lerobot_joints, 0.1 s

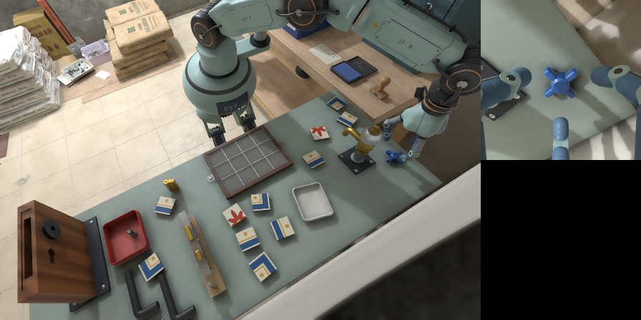R joints -29 53 46 -4 74 6, 575 320 59, 0 0 -100, 92 40 0, 66, tips 0 -40 146, 36 20 146, -35 20 146. Torso joints 256. Base. Camera 757 -217 642, -51 15 -85, 41 91 -9
{"j1.pos": -28.8, "j2.pos": 52.5, "j3.pos": 46.2, "j4.pos": -4.5, "j5.pos": 73.8, "j6.pos": 6.2, "grip.pos": 46, "thumb_x.pos": 0.0, "thumb_y.pos": -40.4, "thumb_z.pos": 146.2, "index_x.pos": 35.9, "index_y.pos": 20.4, "index_z.pos": 146.1, "middle_x.pos": -35.4, "middle_y.pos": 20.4, "middle_z.pos": 146.3, "t1.pos": 255.7, "forward.pos": 0.0, "left.pos": 0.0, "turn_left.pos": 0.0}

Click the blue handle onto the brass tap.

{"j1.pos": -28.8, "j2.pos": 52.6, "j3.pos": 46.3, "j4.pos": -4.4, "j5.pos": 73.7, "j6.pos": 6.2, "grip.pos": 46, "thumb_x.pos": 0.0, "thumb_y.pos": -40.7, "thumb_z.pos": 146.2, "index_x.pos": 36.2, "index_y.pos": 20.6, "index_z.pos": 146.1, "middle_x.pos": -35.4, "middle_y.pos": 20.3, "middle_z.pos": 146.2, "t1.pos": 255.7, "forward.pos": -0.1, "left.pos": 0.1, "turn_left.pos": 0.0}
